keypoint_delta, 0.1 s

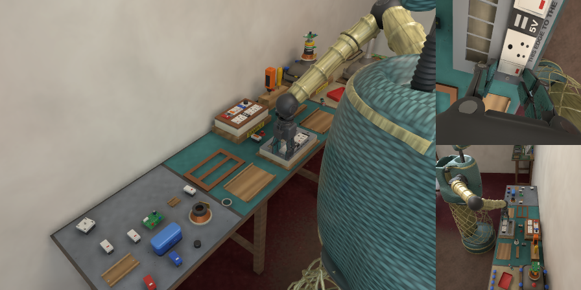R 228 869 1071, 0 100 1, 73 1 -69, 53. Camera 933, -3 61 79, 100 6 0

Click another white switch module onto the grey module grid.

R496477498499501501499501501
